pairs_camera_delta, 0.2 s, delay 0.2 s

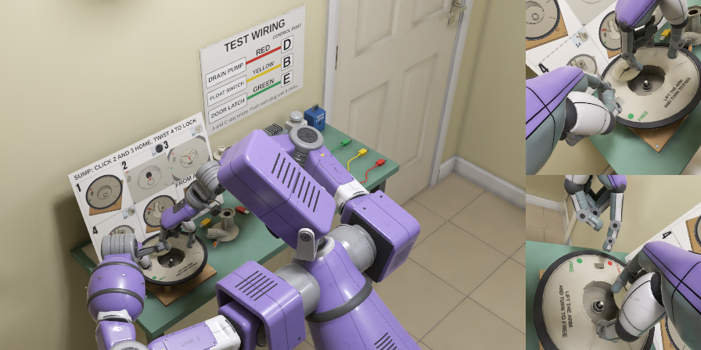R -219 183 1728, 2 80 60, -99 9 -9, 25, tips 15 21 124, 15 77 125, 6 44 74, -10 40 66. L -290 250 1634, 20 77 61, 31 54 -78, 0, tips 32 -78 94, 29 -110 121, 5 -40 64, -10 -37 58. Base. Camera 1337, -1 -77 -63

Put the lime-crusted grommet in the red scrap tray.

R: position x=-9 y=+4 z=+2 rotation rx=+1.3 ry=-4.2 rz=-3.1 grip=-7 thumb thumb_x=+0 thumb_y=+3 thumb_z=+0 index index_x=+0 index_y=-8 index_z=+0 middle middle_x=+1 middle_y=+0 middle_z=+0 ring ring_x=+0 ring_y=+0 ring_z=-1 | L: thumb thumb_x=+0 thumb_y=+0 thumb_z=+0 index index_x=+0 index_y=+0 index_z=+0 ring ring_x=+0 ring_y=+0 ring_z=+1
